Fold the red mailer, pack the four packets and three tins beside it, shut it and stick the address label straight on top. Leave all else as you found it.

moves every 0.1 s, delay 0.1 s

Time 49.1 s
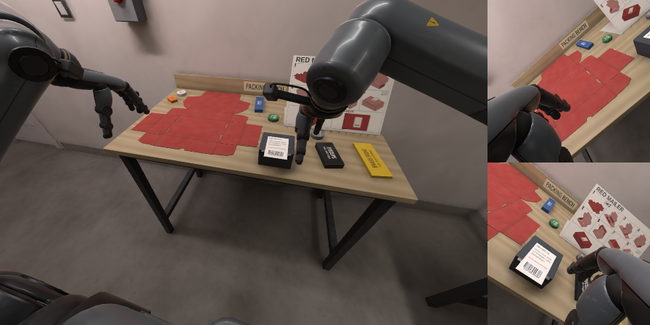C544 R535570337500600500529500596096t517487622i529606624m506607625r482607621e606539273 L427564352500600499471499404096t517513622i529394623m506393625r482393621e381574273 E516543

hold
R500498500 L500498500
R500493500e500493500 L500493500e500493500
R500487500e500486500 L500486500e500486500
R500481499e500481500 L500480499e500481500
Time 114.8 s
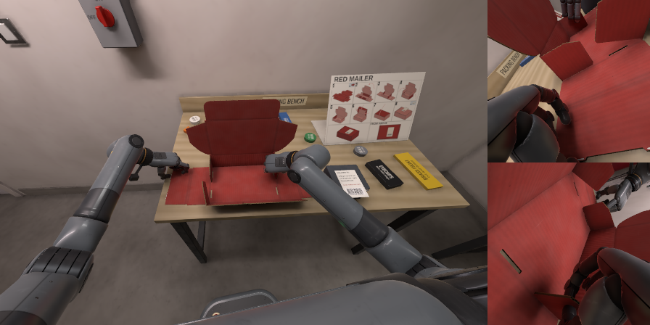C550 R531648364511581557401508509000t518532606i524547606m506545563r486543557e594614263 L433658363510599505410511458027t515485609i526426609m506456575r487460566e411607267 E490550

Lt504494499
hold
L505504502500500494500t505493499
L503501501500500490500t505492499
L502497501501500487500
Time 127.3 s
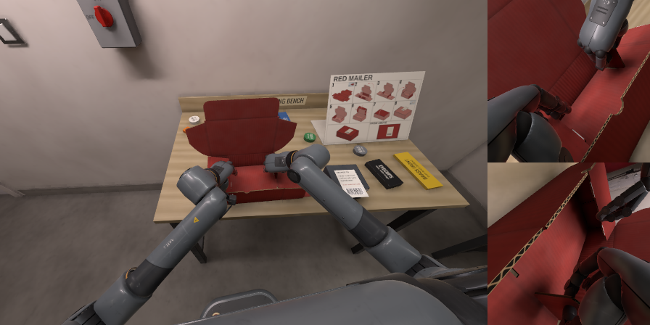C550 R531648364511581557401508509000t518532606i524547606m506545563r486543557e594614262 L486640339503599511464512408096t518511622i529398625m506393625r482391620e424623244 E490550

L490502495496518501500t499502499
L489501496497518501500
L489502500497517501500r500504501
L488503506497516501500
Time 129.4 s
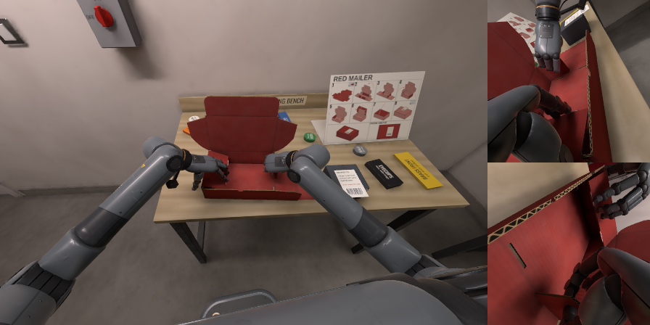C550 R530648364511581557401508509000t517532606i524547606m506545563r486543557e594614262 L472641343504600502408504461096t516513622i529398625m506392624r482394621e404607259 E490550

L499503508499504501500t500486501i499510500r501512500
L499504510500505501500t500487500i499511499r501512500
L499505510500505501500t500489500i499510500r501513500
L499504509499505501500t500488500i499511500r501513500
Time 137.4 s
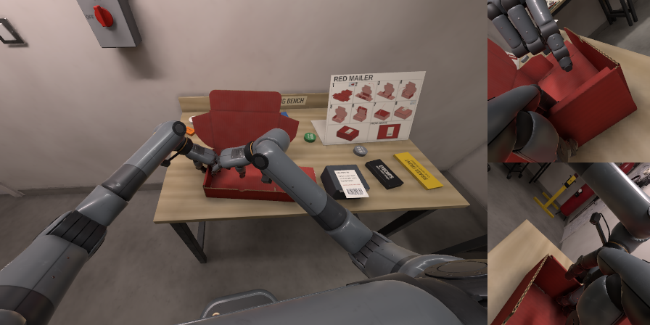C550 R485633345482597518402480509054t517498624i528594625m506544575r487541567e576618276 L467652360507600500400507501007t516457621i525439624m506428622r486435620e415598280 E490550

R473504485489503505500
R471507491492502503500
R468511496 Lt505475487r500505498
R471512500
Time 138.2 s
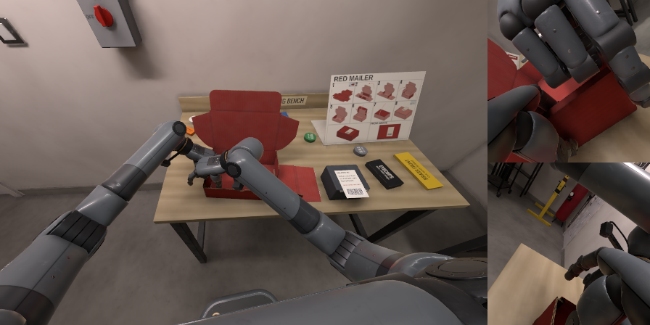C550 R467637339477597504404477516054t516498624i528594625m506544575r487541567e563620277 L468652360507600500400507501007t516457621i525439624m506428622r486435620e415598280 E490550

hold
hold
R500500501
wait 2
R503508503500502500500
R505515505500503501500
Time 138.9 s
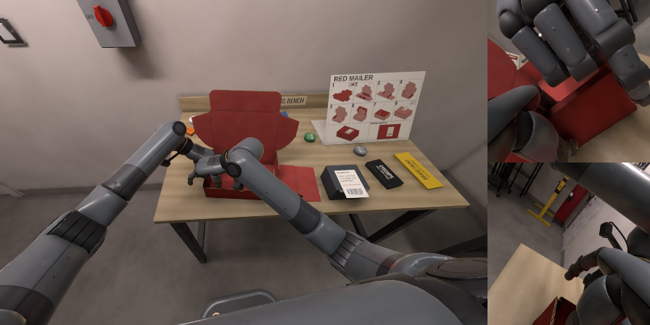C550 R467637339477597505404476517054t516498624i528594625m506544575r487541567e563620277 L467652360507600500400507501007t516457621i525439624m506428622r486435620e415598280 E490550

R504516504e499504491
R502513502500501500500e498503494 Lt505475488r500505498
R501512501
R503514501
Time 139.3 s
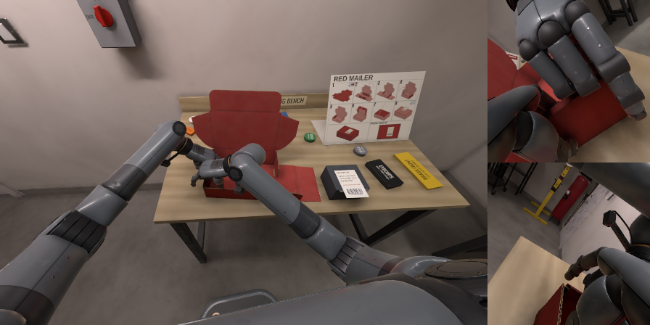C550 R468642340476597505405475519054t516498624i528594625m506544574r487541567e563621274 L467652360507600500400507501007t516457621i525439624m506428622r486435620e415598280 E490550

R503514500
hold
hold
R502514501 Lt503487495i499514495r500503499
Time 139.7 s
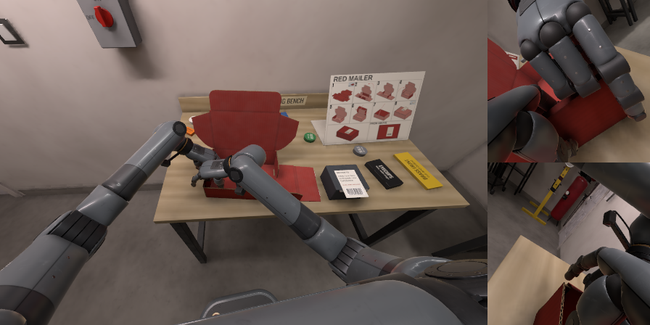C550 R468643341475597507405474519055t516498624i528594625m506545573r487541567e564622274 L467652360507600501400507501007t516457621i525439624m506428622r486435620e415598280 E490550

R502515501 Lt499500500i500501500r500500501
R502516500m500498504 Lt500501500i500499500m500499500r500499500
R502516500 Lt500501500i500499500m500498500r500498500
R500501502500500500500t500499500i500502500m500498505 L500501502t501501500i500498500m500497500r500498499
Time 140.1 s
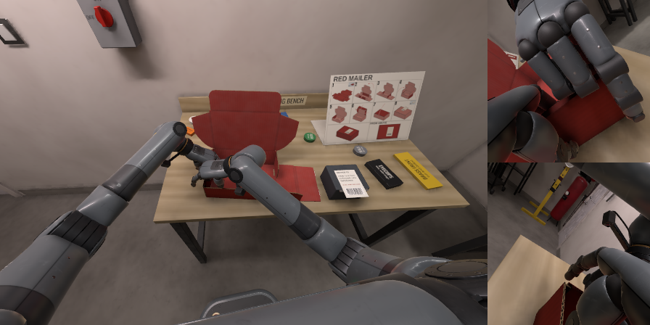C550 R468643341475596507405474519054t517498624i528594625m506544572r487541567e564622274 L467652360507600500400507501011t515459622i525437625m506428622r486434620e415598280 E490550

Lt501502500i500498500m500497500r500497500
R499503502i500501500m500499503 Lt500504499i500497499m500497500
Rm500500502 Lm500499500r500499500
Lt500506501i500497500m500501501r500501500
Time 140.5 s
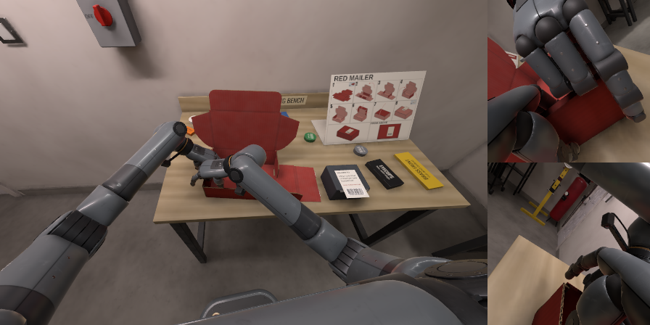C550 R468642340474596508406473519055t516497624i528596625m506542576r487541567e564622273 L467652360507600500400507501017t516462621i525434624m506424622r485431620e415598280 E490550

Lt501510502r500501501
Rm500501502 Lt501510502m500502502r500500501
R501500500499500499500 Li500499500m500503501
R504490499497500498500 Lt500504500
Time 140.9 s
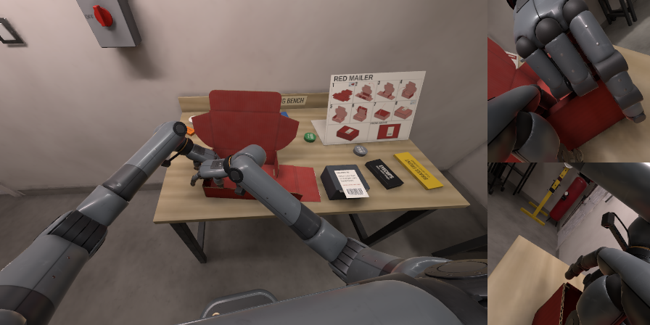C550 R468642340474596508406473519055t516497624i528595625m506542576r487541567e564622273 L467652360507600500400507501026t517471623i525432624m506425624r485432621e415598280 E490550

R510481498497500498500m500501501 Lt500502500m500504500
R524481497498500498500m500501498 Lm500504500
R539487496
R549490497m500500498
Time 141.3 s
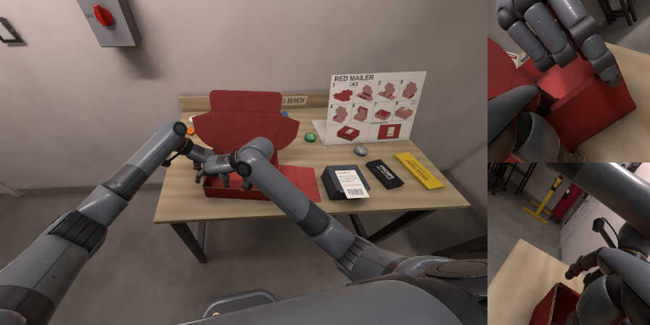C550 R476636339477597504405477520056t516497624i528595625m506544577r487541567e567621274 L468652360507600500400507501028t517475623i526431624m506430624r485431621e416598280 E490550

R546493498 L500500500t500501500
R526497499e514499491
R508500499
hold
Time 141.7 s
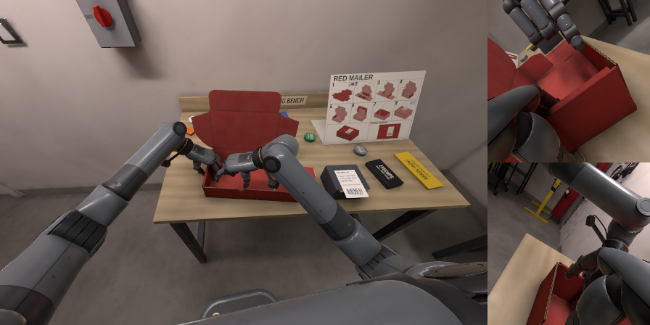C550 R490633338477597504405476520056t516497624i528595625m506544575r487541567e577620269 L467652360507600500400507501028t516476623i526431624m506431624r485431621e415598280 E490550

hold
hold
hold
hold
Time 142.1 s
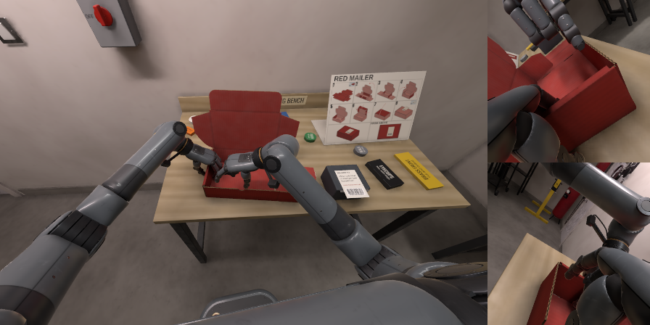C550 R490633338477597504405477520056t516497624i528595625m506544575r487541567e578620269 L467652360507600500400507501028t516476623i526431624m506431624r485431621e415598280 E490550

R500500499
hold
hold
R500500500 L501500500r500501500
L501500500500501501500t500496500i500504500m500504500r500505500
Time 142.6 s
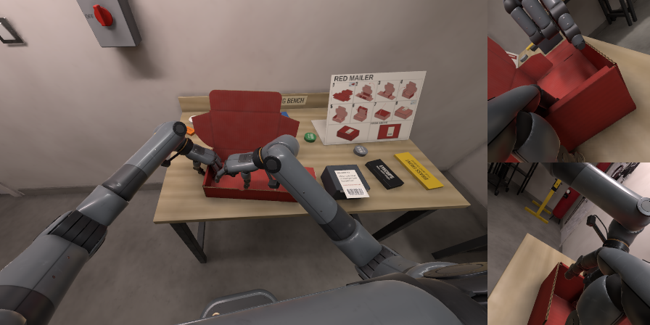C550 R490633338477597504405477520056t516497624i528595625m506544575r487541567e578620268 L467652360507600500400507501028t516476623i526431624m506431624r485431621e415598280 E490550

L501500501500501502500
Lt500496500i500504500m500504500r500505500
L500500500500501502500t500496500i500504500m500504500r500499500
L500500500i500504500m500504500
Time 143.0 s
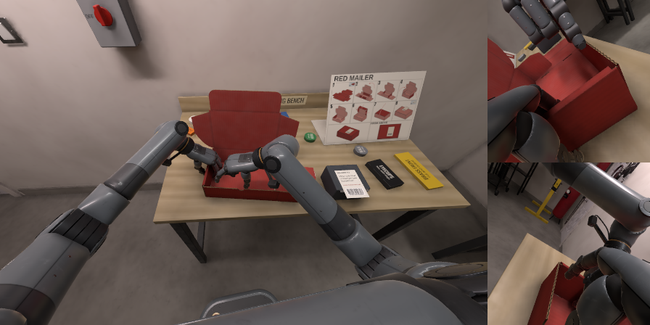C550 R490633338477597504405477520056t516497624i528595625m506544575r487541567e578620268 L468652360505600500400505502021t517472623i525435624m506435624r486436621e416597280 E490550

L501500501500501501500t500497500i500504500m500504500
L501500501500500501500t500497500i500504500m500499500
L500500500500500502500t500496500i500504500
L500500500500501502500t500496500i500505500m500498500
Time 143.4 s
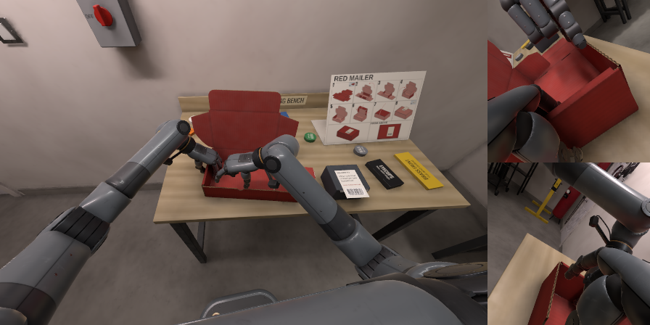C550 R490633338477597504405477520056t516497624i528595625m506544575r487541567e578620269 L468652360503600500400503504013t517468623i525440625m506438624r486434621e417597281 E490550

Lt500496500i500499500
L500501500500500501500t500501500i500501500
L497501499500499501500t502486495i499509497m500504499r500502499
L494500498500497501500t504472487i499518492m500509496r500504499
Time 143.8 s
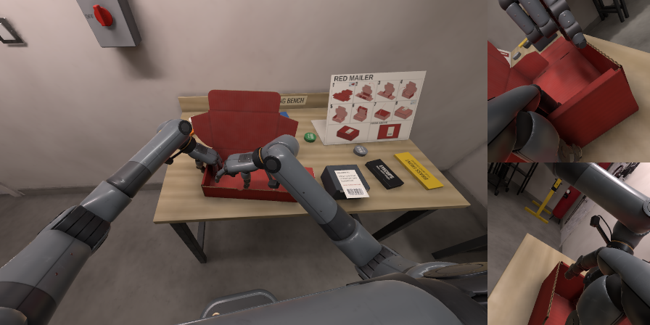C550 R490633338477597504405477520056t516497624i528595625m506544575r487541567e578620269 L468652360501600500400501504011t517466624i525441625m506437624r486434621e417596282 E490550

L492500497500495500500t506463480i498523489m500511495r500505499
R496499500500499500500 L493500496500495500500t505466481i498524488r500504499
R479499500500495500500 L492500497500496500500m500509496r500504499
R462499501500490500500 L492499498500496500500
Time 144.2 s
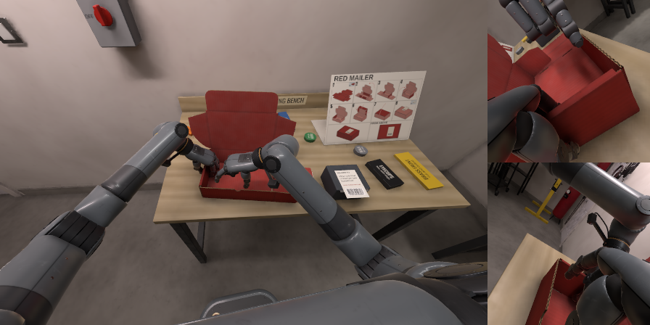C550 R490633338477597504405477520056t516497624i528595625m506544575r487541567e577620269 L465653359500600500400500499003t516461622i524443624m506440623r486437620e414598279 E490550

R456501501500491500500 L492500498500495500500t507467482
R457505500500494500500 L492500497500495500500
R462509497500497500500
R469511496
